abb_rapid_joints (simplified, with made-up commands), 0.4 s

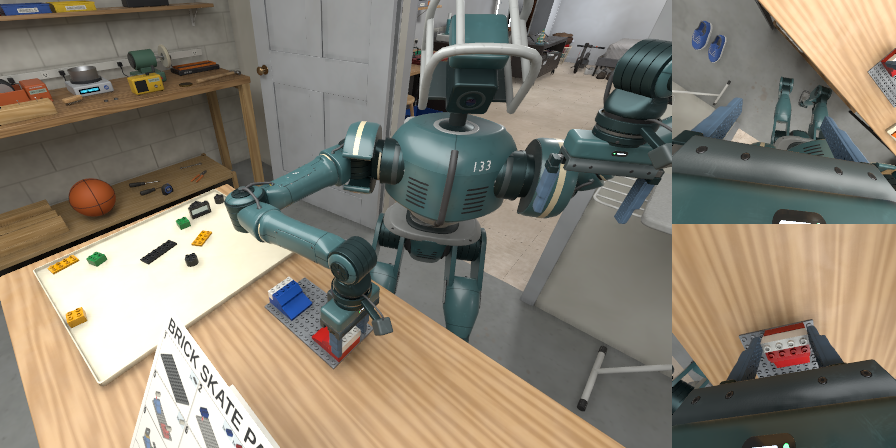R joints 83 39 -79 105 -93 98 3, 444 -149 53, 0 0 -100, 88 -47 0, 63. L joints -19 135 62 112 -37 100 -121, 295 192 321, 0 0 -100, 0 -100 0, 110. Torso joints 271. Base. Camera 825 -71 626, -77 -21 -60, -26 97 0
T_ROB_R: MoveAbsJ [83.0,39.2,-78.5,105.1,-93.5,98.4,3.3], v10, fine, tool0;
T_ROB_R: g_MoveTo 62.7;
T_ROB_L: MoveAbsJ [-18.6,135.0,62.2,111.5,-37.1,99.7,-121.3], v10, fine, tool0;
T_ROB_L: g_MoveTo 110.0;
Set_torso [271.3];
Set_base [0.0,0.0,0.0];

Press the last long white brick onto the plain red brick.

T_ROB_R: MoveAbsJ [81.4,39.4,-79.5,105.2,-95.2,96.7,3.2], v40, fine, tool0;
T_ROB_R: g_MoveTo 53.0;
T_ROB_L: MoveAbsJ [-18.8,135.2,62.2,111.2,-37.1,99.7,-121.5], v10, fine, tool0;
Set_base [0.1,0.2,0.0];
